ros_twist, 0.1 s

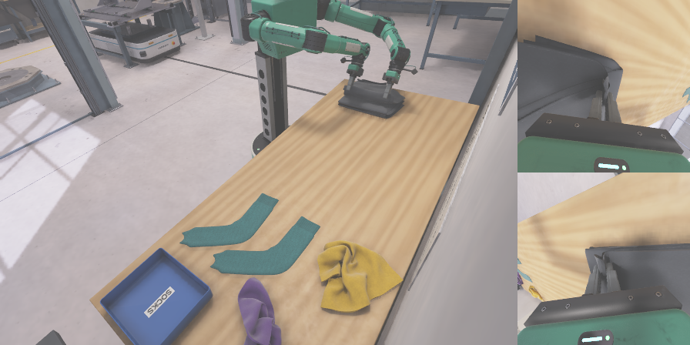R 492 100 878, 16 -48 -86, -25 83 -51, 11. L 689 159 879, 16 -49 -86, 25 -82 51, 7. Base. Camera 1490 -1117 1646, -65 36 -67, 56 82 -10

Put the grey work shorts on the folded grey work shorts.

right_twist: {linear: {x: 0.013, y: -0.052, z: -0.056}, angular: {x: -0.24, y: -0.04, z: -0.03}}
right_gripper: {position: 0.006}
left_twist: {linear: {x: 0.019, y: -0.049, z: -0.057}, angular: {x: -0.21, y: -0.05, z: 0.01}}
left_gripper: {position: 0.004}
cmd_vel: {linear: {x: 0.000, y: 0.000}, angular: {z: 0.00}}
